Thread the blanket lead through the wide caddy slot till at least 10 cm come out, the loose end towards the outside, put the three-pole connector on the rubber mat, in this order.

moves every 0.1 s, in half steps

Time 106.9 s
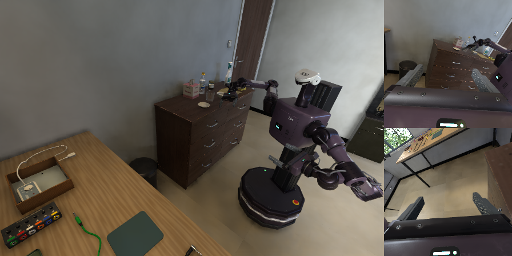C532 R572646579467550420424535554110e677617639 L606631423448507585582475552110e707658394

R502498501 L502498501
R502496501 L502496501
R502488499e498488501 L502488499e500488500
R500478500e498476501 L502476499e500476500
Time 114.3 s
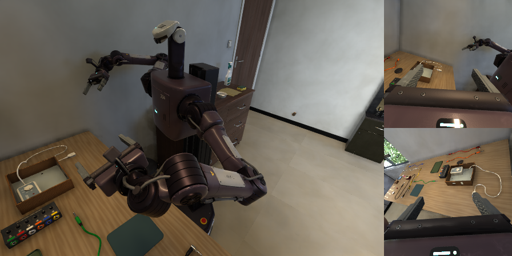C532 R363596486490550414411535530110e449567573 L440581346427507568564475572110e545608347

B508498502
hold
hold
hold
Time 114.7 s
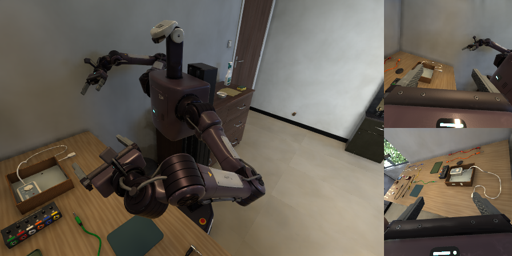C532 R362596485490550414411535530110e446567572 L439581345427507567564476573110e543608346

hold
hold
hold
hold
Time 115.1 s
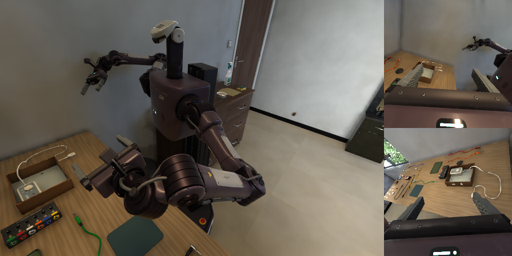C532 R362596485490550414411535530110e446567572 L439581345427507567564475573110e543608346

hold
R497514488502500499460 L484510511499494496460
R490532474504500499460 L462524521496488495460
R482550459506500498460 L441538534493482492460
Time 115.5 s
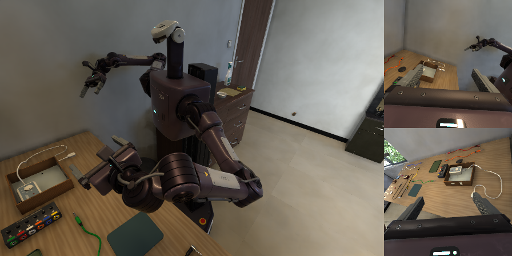C532 R360601481491552415412535531110e443567572 L433585348423511563559475577105e542611347

R475562451508500500500 L429548542493476490500
R474570447510502499500 L424554547492472488460
R476572447512502499460 L427556548492470488467
R476574447512502499460 L431558549492470488500
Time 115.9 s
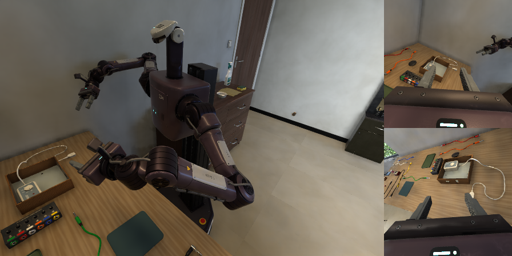C532 R354616469492559419412534534067e427567571 L416597358413522545540475588050e539619349

R474574447515502500468 L434560551492472488500
R473574450518502499500 L434560553492472488500e465524500
R473576450520502498500 L438562553492472488500e452530501
R473576450522502498500 L441564555492470488500
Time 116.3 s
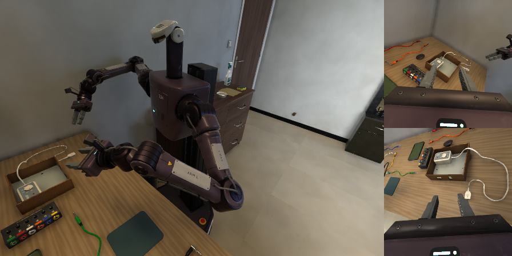C532 R348634457492569428413530539043e407573564 L401611370409532524518477596050e531624350

R471574452526502497500 L446566557492470488500
R471570456528502496500 L450566558492472488500
R474566460529504498500 L453568560492472486500
R475558466530504497500 L457568560492472486500
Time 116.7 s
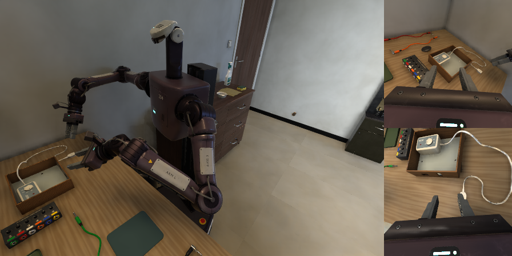C532 R341650448493583445415524546043e388587551 L390626383409542502494483598050e517633353

R477550471532502497500e435542413 L462566561492474488500
R481538478530502497500 L469562557493476490500
R483526484529502498500 L474556553493478490500
R486520489526502497500 L479554550495480489500
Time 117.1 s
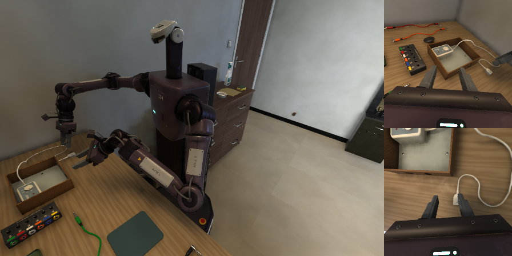C532 R336658443495593464416515551043e377594534 L382639395415550484476489596050e504639358

R487518491526502497500 L479556550495480491500e403448468
R485516492528502496500e469488424 L477560550493478492500e384440480
R488514493530500495500e468464420 L476564553493476490500e375448507
R489510497532500497500e473444414 L477562557495476489500e382468539
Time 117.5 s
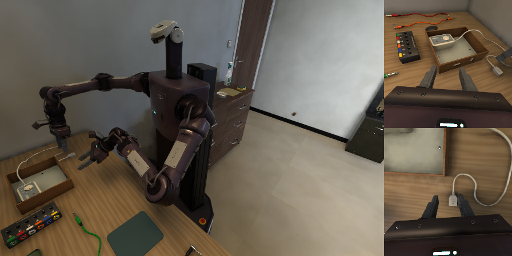C532 R333662442499599485416507554043e370591518 L376653406423555467459496591050e479626354

R490504501529502498500e479440421 L484550551495480491500
R490500503522502498500e489450432 L490536538496486493500
R496498501515502500500e493474454 L495518520
hold
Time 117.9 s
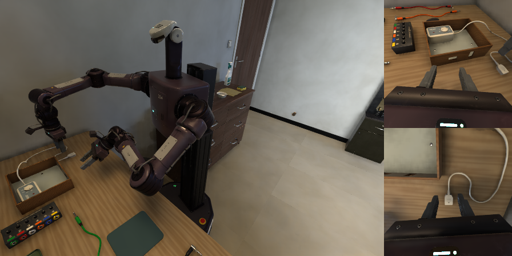C532 R331662442500600500417500556043e367581504 L373659413429557459451500587050e465624363

L504500501500500500500
hold
hold
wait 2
R504498501
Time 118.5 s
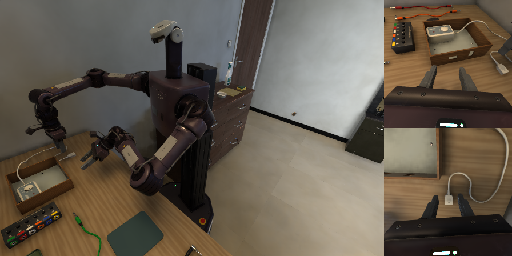C532 R331663442500600500417500556043e367581504 L373660413429557459451500587050e465624363

R506496500 L506498500
hold
hold
hold
R503516503500504500500e500500494 Le502504499
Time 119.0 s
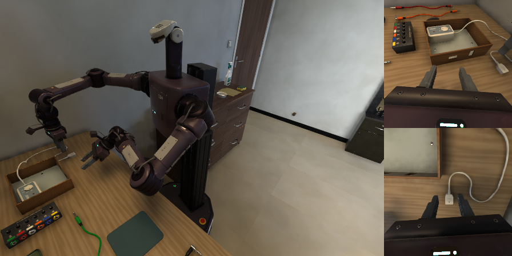C532 R331662442500600500417500556043e367581504 L374660413429557459451500587050e465624363

R504536507500510500500e500500494 Le502504499
R504546507500512500500e498504494
R502546508500512500500e498506492
R504538505500508500500e497502490
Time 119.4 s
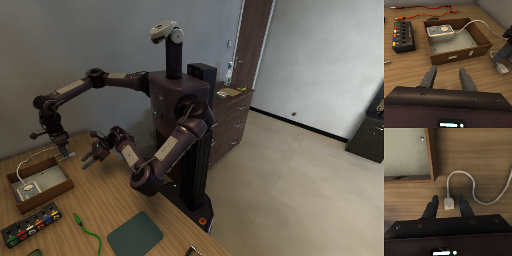C532 R331672444500600500422500563043e367581504 L374660413429557459451500587050e465624363

R502530501e498498486
R502526501e498502486
R502522501 L502500499
R504514499
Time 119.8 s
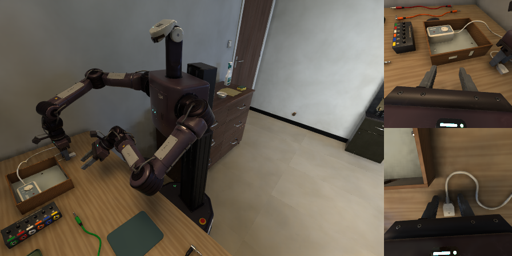C532 R331678444500600500423500564043e367582502 L374659413429557459451500587050e465623363

R504504501
hold
hold
R502500499500500500460
R502500499500500500460
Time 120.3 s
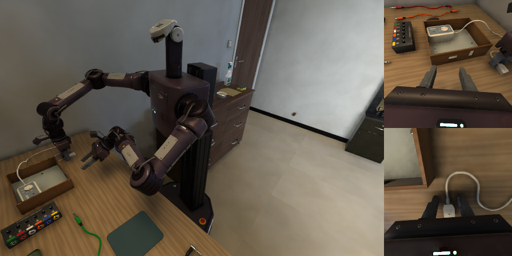C532 R331679444500600500423500564043e367582502 L374660413429557459451500587050e465623363

R502500499500500500460
R502500501500500500460
hold
hold
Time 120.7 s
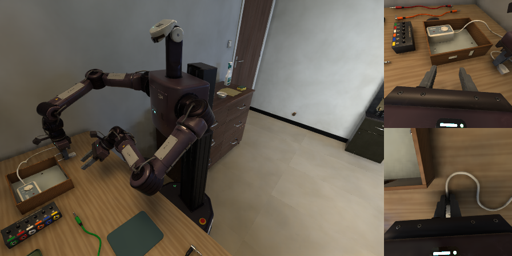C532 R331679444500600500423500564008e367582503 L374660413429557459451500587050e465623363

hold
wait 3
R504478499
R504454499
R502426499e502458501
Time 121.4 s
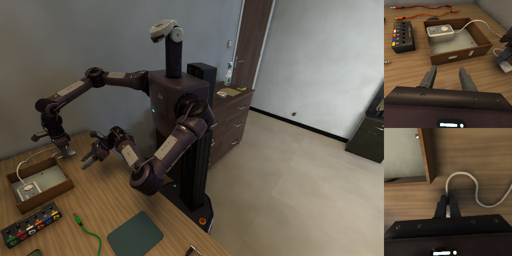C532 R331673444500600500423500563008e367580504 L374660413429557459451500587050e465623363

R502412493e504442493
R502414470502502499500e506440465
R502430443e507450438
R502460420e508472414 L498502501502496499500
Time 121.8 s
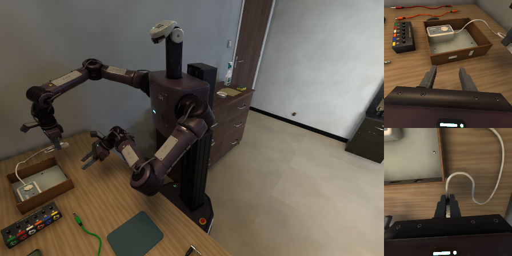C532 R331656435500600500423500564008e369568498 L374660413429557459450500587050e465624363

R500486406e511496395 L494506502502492499500
R501498402500502500500 L491510505500488500500
R504498401 L488508508500486500500
R518498405 L488510508500484500500
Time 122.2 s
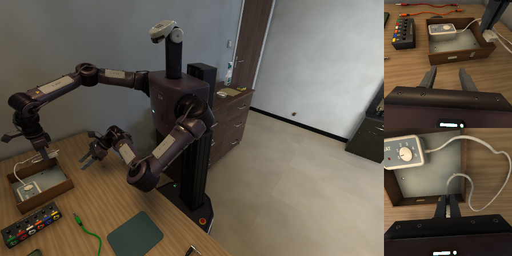C532 R331656413501600501424500565008e372568475 L371662414433558453442500582050e461624367

R536498410 L490510507500484500500
R553504424 L490510507500486500500
R561510438 L488510508500486500500
R551526460 L488510508500486500500
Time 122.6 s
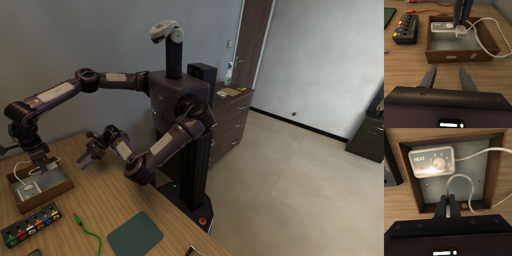C532 R342658397500600500424500565008e378571461 L368665416439558445433500574050e456625375

R533542478 L488510508500486500500
R518552491 L488510508500486500500
R510554499 L490510507500486500500
R505548503 L493508504501488502500
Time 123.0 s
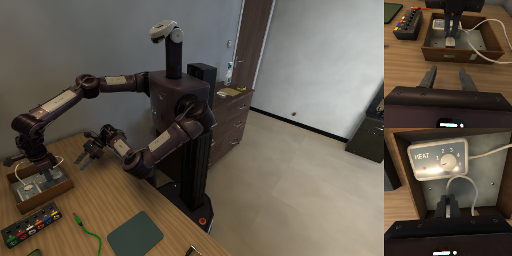C532 R345669395501600500424500565008e379577458 L365667417446558439426500567050e453625382

R505538503 L495504504501492502500
R505522503
hold
hold
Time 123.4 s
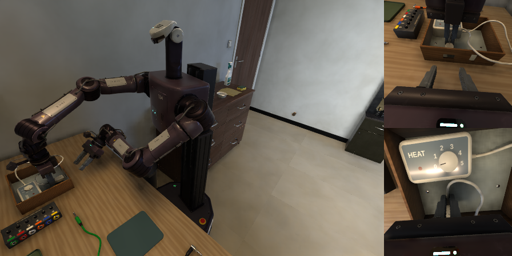C532 R345673396500600500424500565008e379580458 L364668417447557438424500565050e452625385

hold
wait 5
R506498505 L502500499
R508498506498502501500 L499500496
R510498507 L496502495
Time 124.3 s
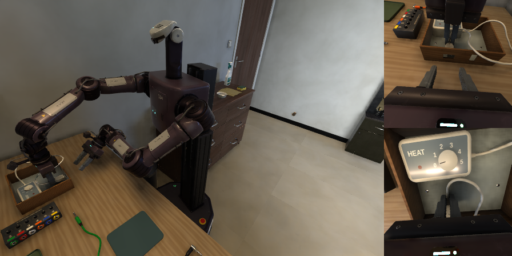C532 R346673396500600500424500565008e378580460 L364668417447557438424500565050e452625385

R509498510 L498502492
R511498509 L498502492
R511498509 L498502492
R509498508 L498502494
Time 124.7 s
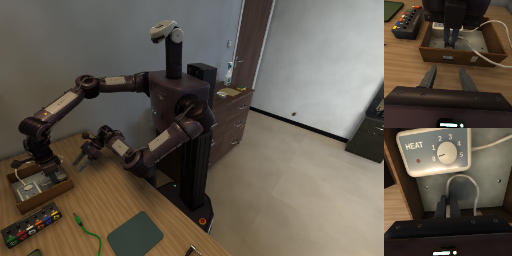C532 R347673398500600499425501566008e376579463 L362669415447558438424500565050e452626385

R509498508 L496502495
R510498507 L496502495
R511498509 L498500494
R511498509 L498500492500500500500
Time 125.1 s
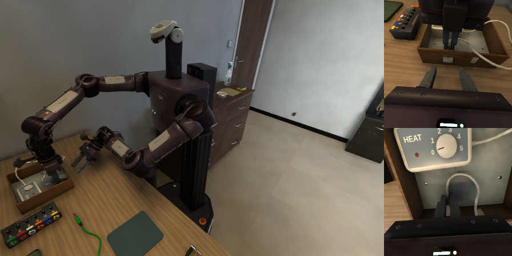C532 R349673400500600499425501566008e375579465 L361670414447558438424500565050e452626385

R509498508 L498502492
R509498508 L496502495
R510498507 L496500495
R509498508 L498500494
